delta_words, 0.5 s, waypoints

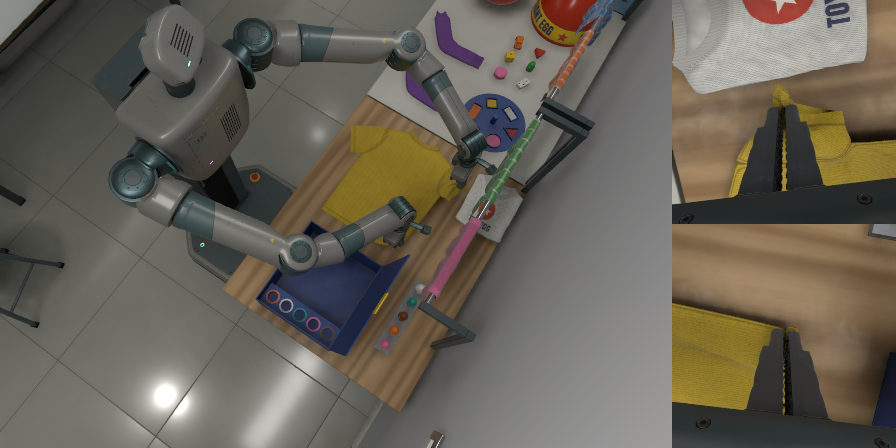R 233 1545 421, 13 99 -8, -55 0 -83, 3. L 453 1521 622, 14 99 -9, -55 0 -84, 5. Base. Camera 1586, 1 95 30, 100 -1 0

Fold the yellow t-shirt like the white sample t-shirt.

R right 10 down 16 near 6 tipaway 1 tipleft 2 close 2 L right 7 down 26 near 4 tipaway 2 tipleft 2 open 2
